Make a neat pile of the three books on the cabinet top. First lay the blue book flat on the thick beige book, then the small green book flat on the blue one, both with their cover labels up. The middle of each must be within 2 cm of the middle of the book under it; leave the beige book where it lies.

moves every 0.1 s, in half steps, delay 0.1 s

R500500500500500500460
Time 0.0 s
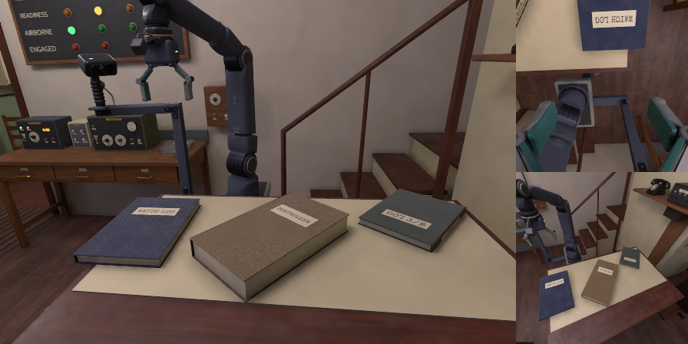C521 R442522437500600500401500512096e483500489

R497506494500504500460
R495516486500510500460
R492532474500518500500
R488546462500526500500
R485556453500530500460
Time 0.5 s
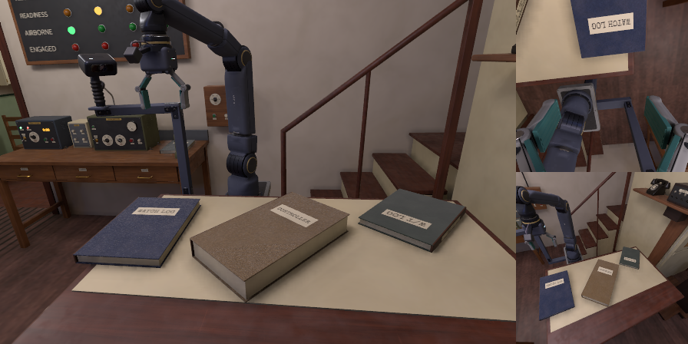C521 R441528432500600500403500523087e482500488

R484562449499532499460
R482570447499530496460
R485576447497522491460
R489580452495508486460
R493582462490496479460
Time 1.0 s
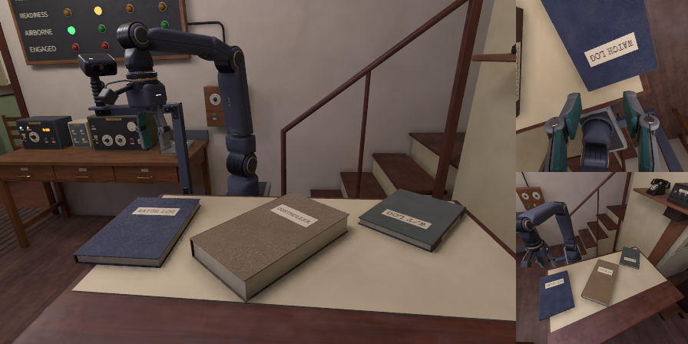C521 R436547418506600499411505546042e477500480

R496576470490486476462
R500566477490478476500
R502560482490476476500
R502558484490476476500
R502558484489476477500
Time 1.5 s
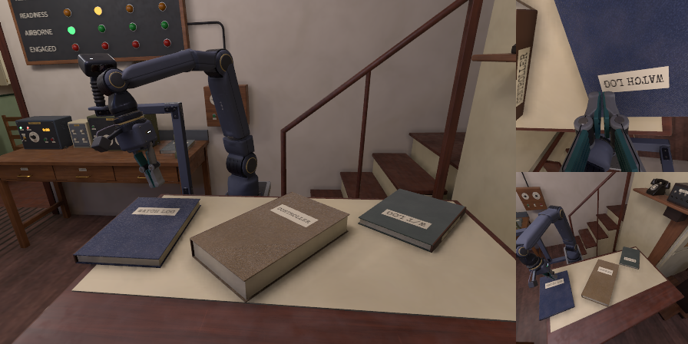C521 R436566411529596494409529530000e470502471

R502556484490478479500
R503546486493482482500
R502534490495486486500
R500520494496492490500
hold
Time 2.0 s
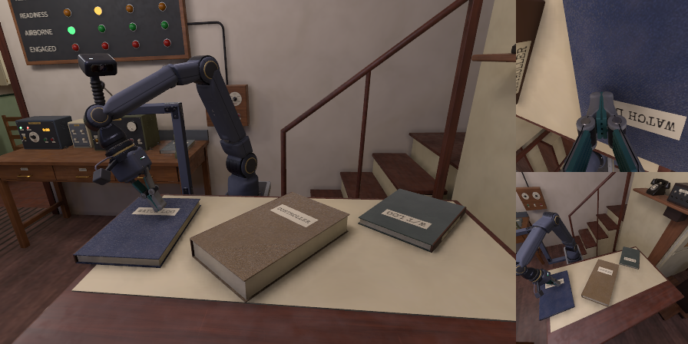C521 R437578408546589494412546511000e461506463

hold
R500500500
R499510501501498501500
R499524501
R499524501
R499516501
